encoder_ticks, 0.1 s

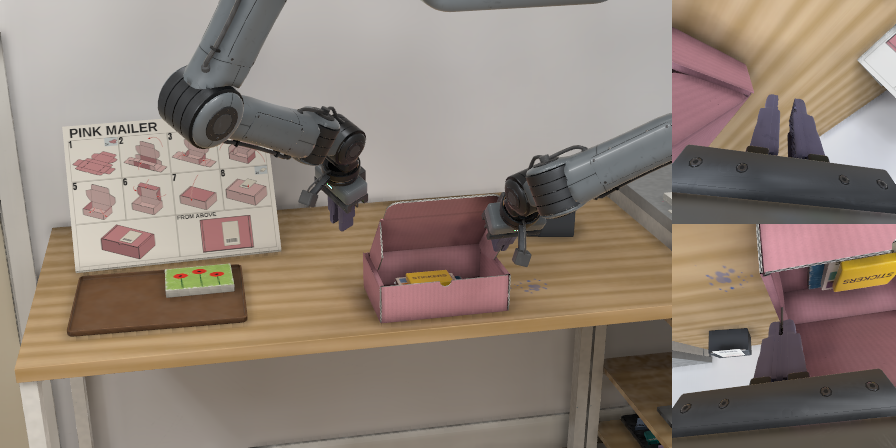R joints -20 19 -56 92 48 -26 18, 275 -105 865, 69 -1 -72, -1 100 -2, 2. L joints 0 34 -49 98 -2 -52 -2, 393 163 889, 46 -8 -88, 79 49 37, 15. Torso joints 662. Base. Camera -1344 467 1585, 92 -15 -37, -18 -98 -2
1821,2263,1408,3093,2597,1752,2255,2,2048,2438,1492,3166,2025,1461,2024,15,662,0,0,2048

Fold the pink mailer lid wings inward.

1821,2263,1408,3092,2596,1756,2258,3,2105,2395,1448,3130,1991,1412,1965,15,662,0,0,2048
